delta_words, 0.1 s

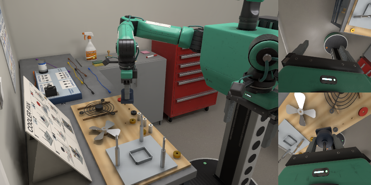R -51 440 881, 0 100 1, -3 -1 100, 55. L 283 341 474, 0 100 0, -45 0 89, 110. Base. Camera 605, 0 44 90, 100 -1 0

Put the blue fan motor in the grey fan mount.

R right 11 up 27 near 50 ccw 4 close 10 L right 1
